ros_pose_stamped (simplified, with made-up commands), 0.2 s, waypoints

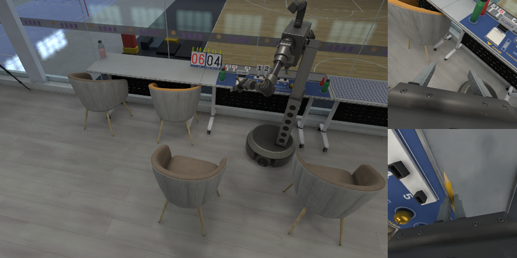R 86 -527 816, -20 -4 -98, 19 -98 0, 10. L 420 311 962, 53 -47 -71, -66 -75 0, 78. Base. Camera -188 2274 2269, 35 -65 -67, -88 -47 0
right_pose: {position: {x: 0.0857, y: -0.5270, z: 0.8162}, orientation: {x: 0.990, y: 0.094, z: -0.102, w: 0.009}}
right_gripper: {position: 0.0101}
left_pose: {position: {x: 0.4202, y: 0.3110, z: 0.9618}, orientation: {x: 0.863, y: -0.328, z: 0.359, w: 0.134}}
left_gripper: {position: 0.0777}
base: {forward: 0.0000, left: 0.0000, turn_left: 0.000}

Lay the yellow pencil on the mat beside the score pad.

right_pose: {position: {x: 0.0790, y: -0.4792, z: 0.8438}, orientation: {x: 0.995, y: 0.005, z: -0.102, w: -0.005}}
right_gripper: {position: 0.0000}
left_pose: {position: {x: 0.4201, y: 0.3113, z: 0.9618}, orientation: {x: 0.863, y: -0.328, z: 0.359, w: 0.134}}
base: {forward: 0.0001, left: 0.0000, turn_left: 0.000}
